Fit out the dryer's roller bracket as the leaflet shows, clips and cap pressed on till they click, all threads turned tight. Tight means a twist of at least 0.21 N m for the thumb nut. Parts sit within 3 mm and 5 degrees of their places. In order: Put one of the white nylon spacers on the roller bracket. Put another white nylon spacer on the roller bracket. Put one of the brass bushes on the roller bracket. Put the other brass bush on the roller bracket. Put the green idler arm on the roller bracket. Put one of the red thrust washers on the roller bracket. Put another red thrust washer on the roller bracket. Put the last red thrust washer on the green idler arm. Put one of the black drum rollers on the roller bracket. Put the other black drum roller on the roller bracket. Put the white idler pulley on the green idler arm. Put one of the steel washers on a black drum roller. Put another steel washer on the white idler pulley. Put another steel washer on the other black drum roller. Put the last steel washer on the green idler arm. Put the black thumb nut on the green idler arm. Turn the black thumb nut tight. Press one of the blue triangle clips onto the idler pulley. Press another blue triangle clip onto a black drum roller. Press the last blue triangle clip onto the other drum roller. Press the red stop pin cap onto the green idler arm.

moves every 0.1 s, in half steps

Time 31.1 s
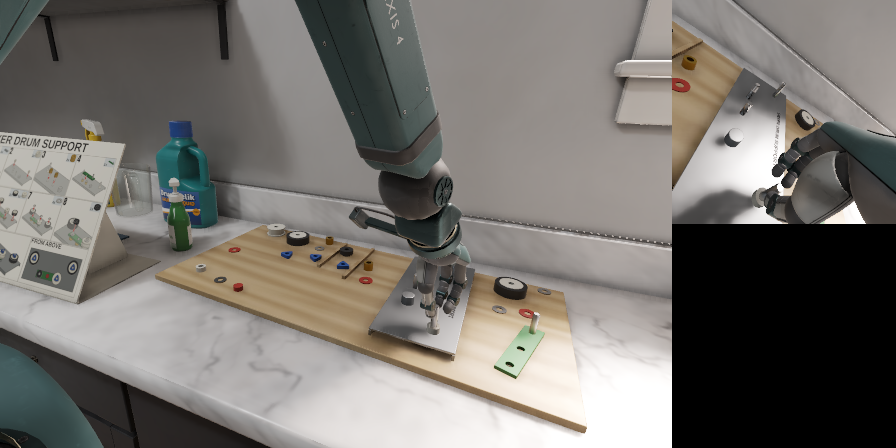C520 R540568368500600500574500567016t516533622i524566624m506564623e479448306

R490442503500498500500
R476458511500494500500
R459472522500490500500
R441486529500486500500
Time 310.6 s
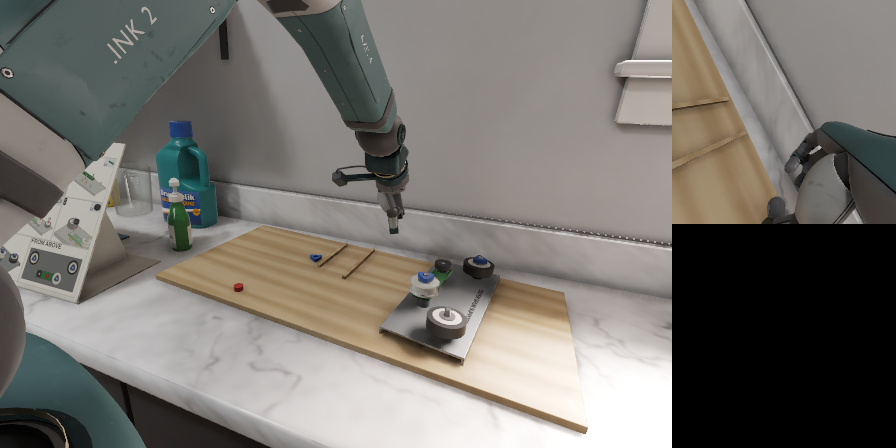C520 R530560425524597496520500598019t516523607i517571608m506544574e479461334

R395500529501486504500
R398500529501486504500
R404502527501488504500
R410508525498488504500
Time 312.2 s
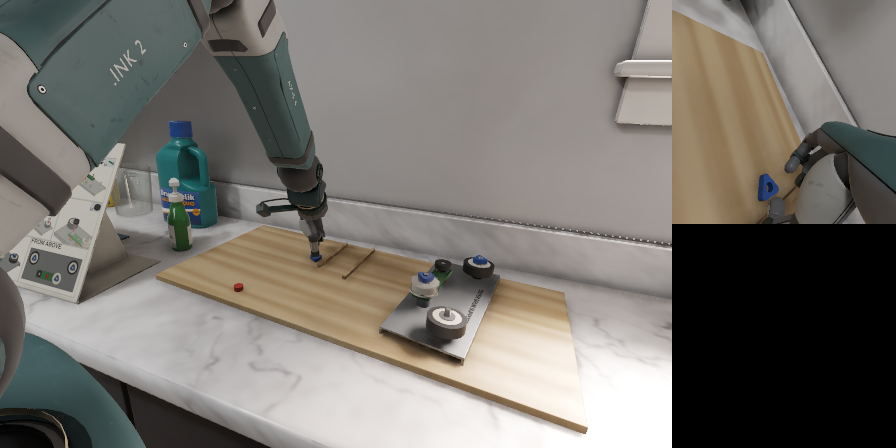C520 R492579436520598500502500600019t516523607i517571608m506544574e468467344

R503522500
R500524500
R500520500
R500512500
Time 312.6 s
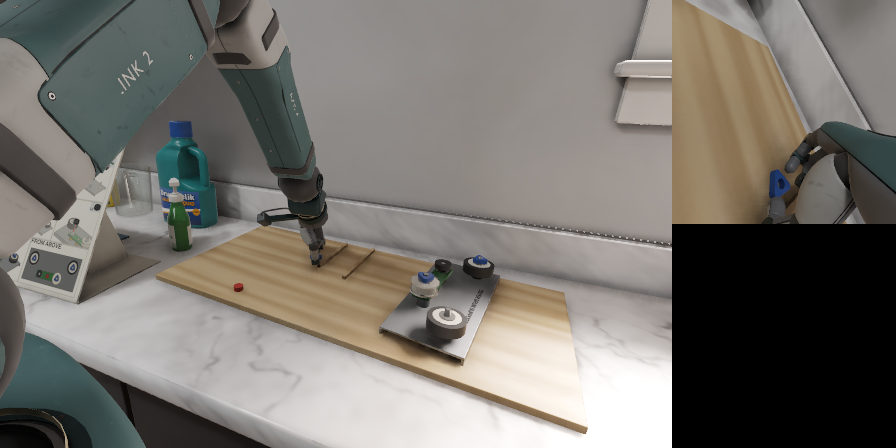C520 R493583436520598500502500600019t516523607i517571608m506544574e468469346

hold
hold
Rt501505500i500495500
hold
Ri501495500
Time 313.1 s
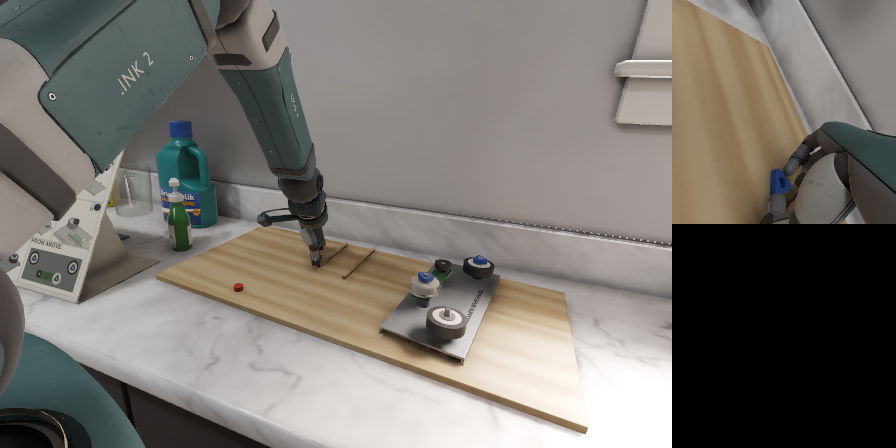C520 R493584436520598500502500600013t517526607i517566608m506544574e468470346

Ri500495500
Rt500502500i501495500
Rt500502500i501495500
R499500498t500499499i500499499
Rt500502498i500498498m500500498
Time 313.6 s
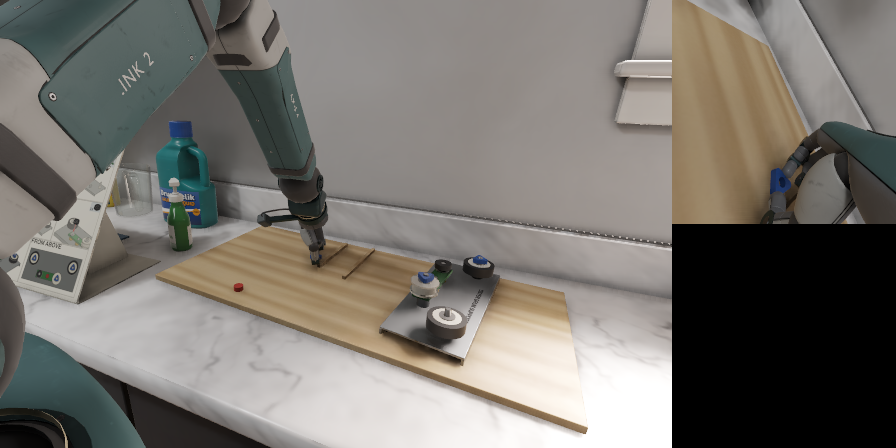C520 R493584436520598500502500600011t517527607i518563608m506544574e468470346

Rt500503498i500496497m500500497
Ri501496498m500500497
Rt500503499i501495498m500500497
Rm500500497
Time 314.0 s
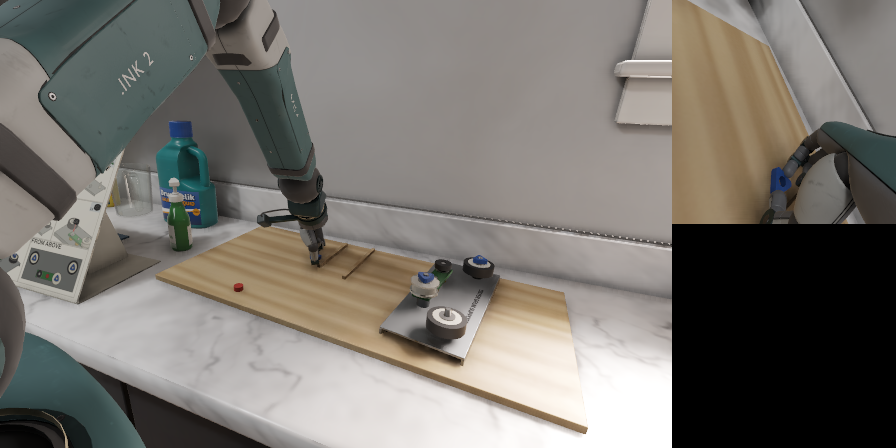C520 R493584436520598500502500600010t518529606i518563608m506544571e468470346

Rm500500497
Rm500500497
Rm500500497
R501496502t499500500i500496499
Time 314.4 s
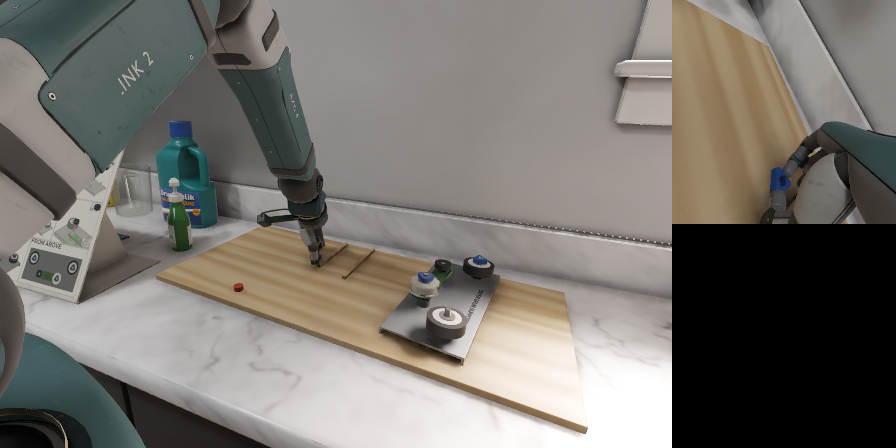C520 R493584436520598500502500600009t518529606i518563608m506544567e468470346

R501486502
R502468499m500500501
R502448496500502500500
R509432488
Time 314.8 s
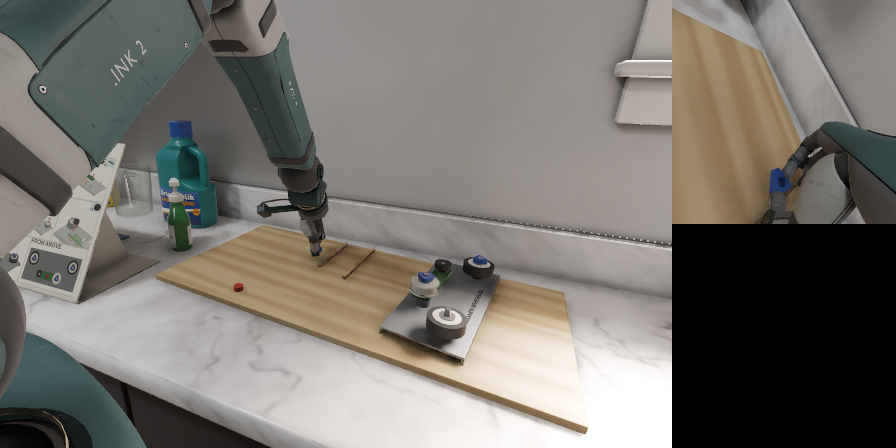C520 R493577436520598500502500600010t518528607i518563608m506544566e468466344

R517420476500504500500
R528424461500508500500
R541440445498510501500
R551462432498514501500
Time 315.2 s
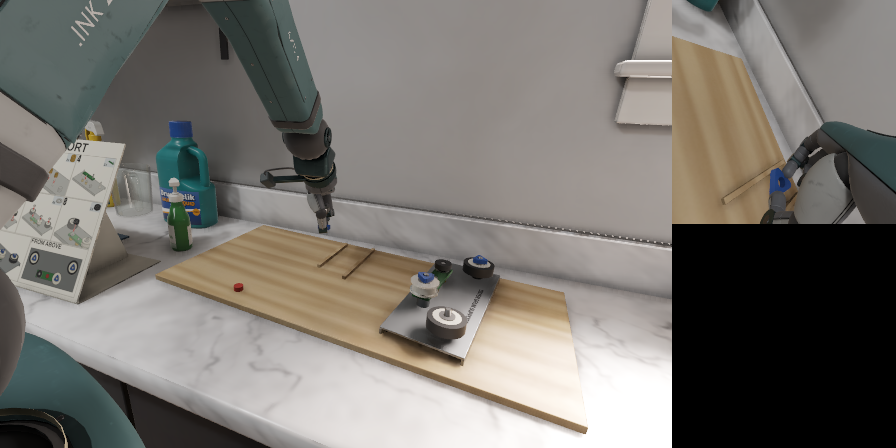C520 R498562428520598499507500600010t518528607i518563608m506544567e467456333

R558480424500516500500t500502499i501496498m500500501
R563492418500516500500m500501500
R566498415497518500500t500502498m500500499
R569500413498520501500t500503498i501495497m500500498
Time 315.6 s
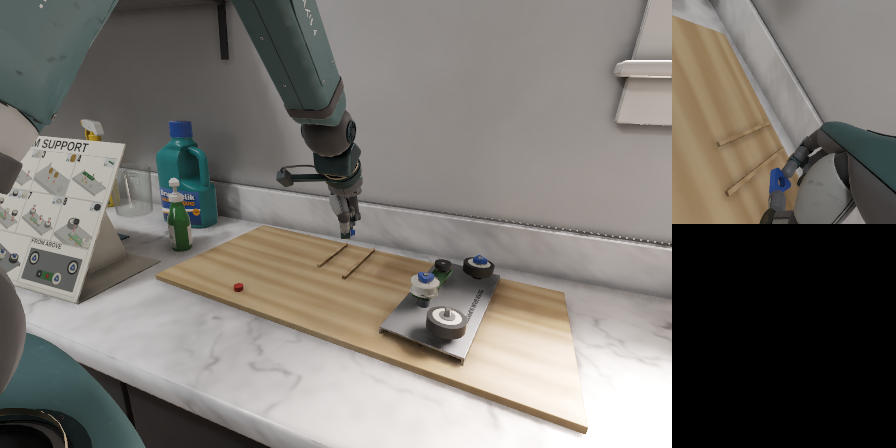C520 R509559413519598497518499598010t518528607i518563609m506544567e470450322

R568500411500520500500m500500497
R568500411499520498500
R568500411499520498500t499503498m500501498
R569500413500522500500
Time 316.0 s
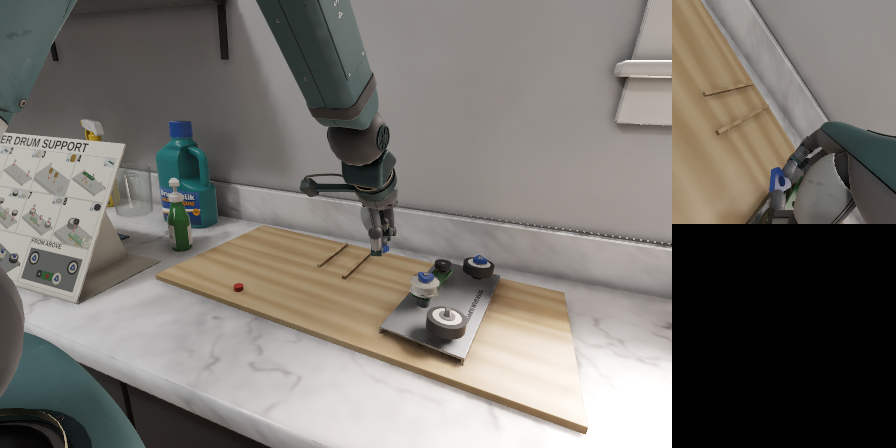C520 R523559394518598494533500595010t518529607i518563608m506544564e472446314

R569500410498524501500
R566500415497522500500
R559500423499520498500
R552504434499518498500
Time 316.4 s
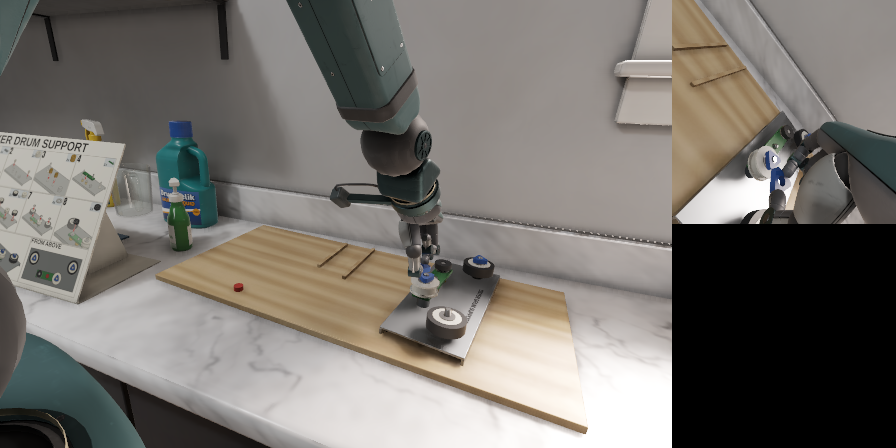C520 R537559374517598491549500587010t518529607i518563608m506545563e474444307

R544510445499514498500
R532520460499510498500t499501499
R520534474500506500500i501495498
R512538486500504500500t499500499i501496498m500499502
